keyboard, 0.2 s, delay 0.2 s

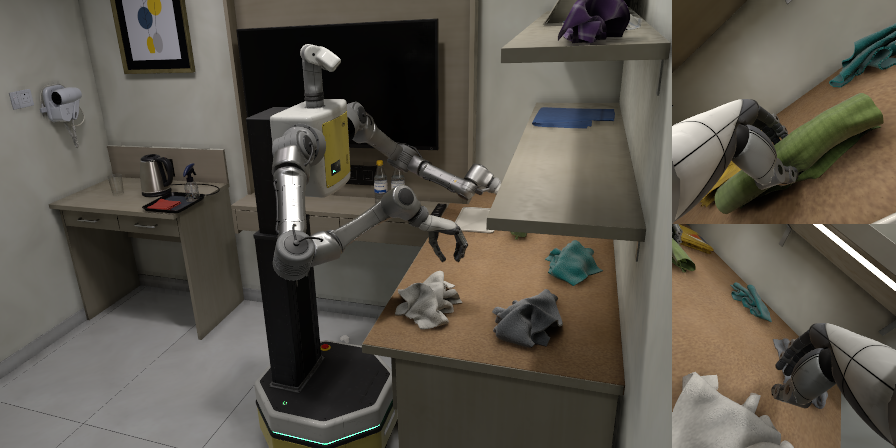R 281 734 1573, 17 99 0, 98 -17 -4, 22, tips 15 32 134, 25 70 135, 7 70 136, -11 70 131. L 659 844 2122, 34 93 -15, -86 37 35, 37, tips 14 -22 135, 25 -75 135, 7 -75 135, -11 -74 132. Base. Camera 887, -2 36 93, 100 7 0

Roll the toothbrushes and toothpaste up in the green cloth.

R> x1 L> a8 w4 i1 j1 x15
